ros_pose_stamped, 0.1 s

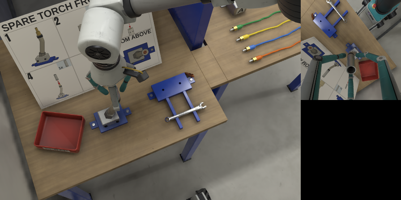R 526 90 169, 1 0 -100, -36 93 0, 36, tips 0 -24 199, 21 12 200, -22 12 199. Camera 183 125 980, 34 -14 -93, -35 -94 1
pose: {position: {x: 0.5257, y: 0.0898, z: 0.1691}, orientation: {x: -0.181, y: 0.983, z: 0.000, w: 0.004}}
gripper: {position: 0.0361}
thumb: {thumb_x: 0.0000, thumb_y: -0.0244, thumb_z: 0.1990}
index: {index_x: 0.0212, index_y: 0.0119, index_z: 0.1996}
middle: {middle_x: -0.0215, middle_y: 0.0120, middle_z: 0.1994}

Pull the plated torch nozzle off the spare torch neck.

pose: {position: {x: 0.5257, y: 0.0900, z: 0.1687}, orientation: {x: -0.181, y: 0.983, z: 0.000, w: 0.004}}
gripper: {position: 0.0348}
thumb: {thumb_x: 0.0000, thumb_y: -0.0224, thumb_z: 0.1995}
index: {index_x: 0.0187, index_y: 0.0109, index_z: 0.1996}
middle: {middle_x: -0.0196, middle_y: 0.0111, middle_z: 0.1994}
